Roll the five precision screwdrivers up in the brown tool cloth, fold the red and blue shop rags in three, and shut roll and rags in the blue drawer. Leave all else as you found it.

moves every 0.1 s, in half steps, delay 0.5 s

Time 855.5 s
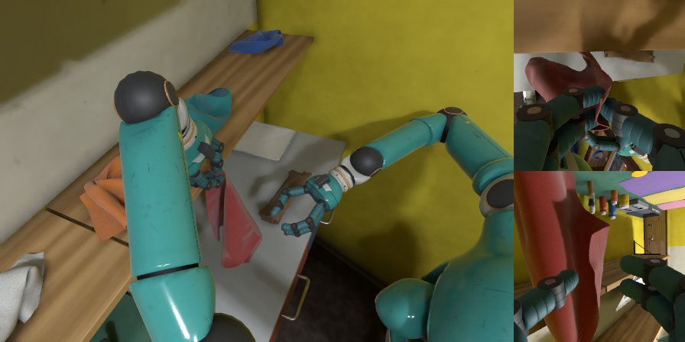C545 R502643351415526454547500412036t500473645i512526646m488526646e616633415 L470604351517592535540461583000t500508645i512497646m488497648e481585268

hold
hold
hold
hold
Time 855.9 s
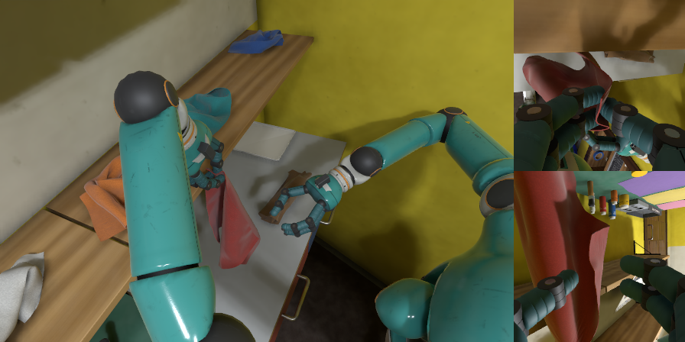C545 R502643351415526454547500412036t500473645i512526646m488526646e616633415 L470604351517592535540461583000t500508645i512497646m488497648e481585268

hold
hold
hold
hold
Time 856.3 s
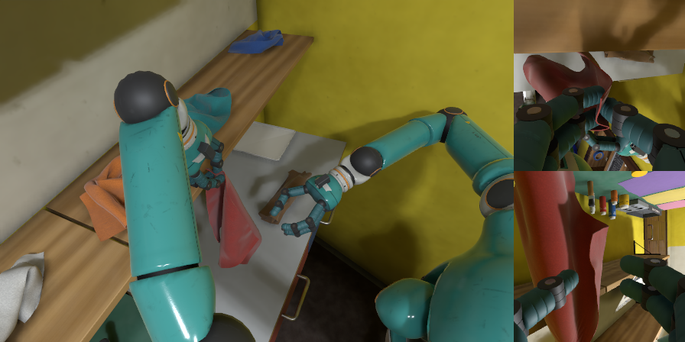C545 R502643351415526454547500412036t500473645i512526646m488526646e616633415 L470604351517592535540461583000t500508645i512497646m488497648e481585268

hold
hold
hold
hold
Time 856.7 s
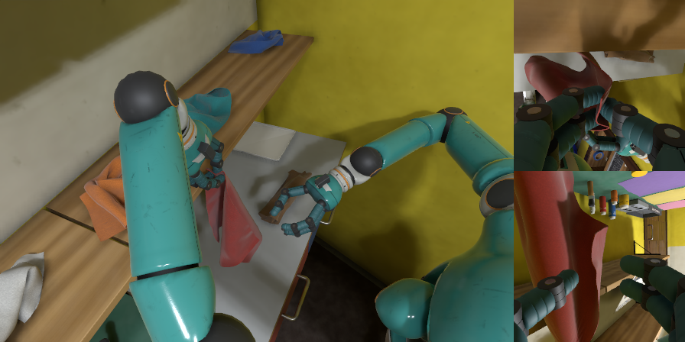C545 R502643351415526454547500412036t500473645i512526646m488526646e616633415 L470604351517592535540461583000t500508645i512497646m488497648e481585268

hold
hold
hold
hold
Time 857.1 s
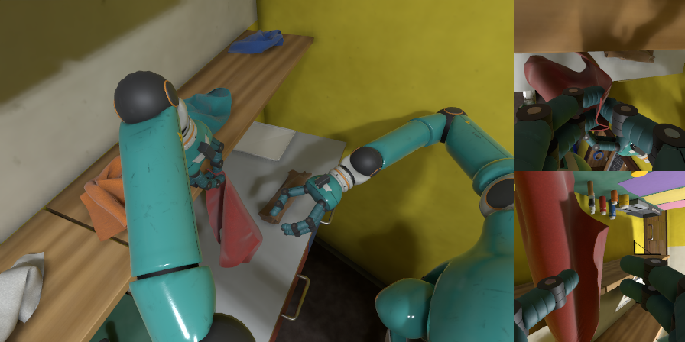C545 R502643351415526454547500412036t500473645i512526646m488526646e616633415 L470604351517592535540461583000t500508645i512497646m488497648e481585268

hold
hold
hold
hold
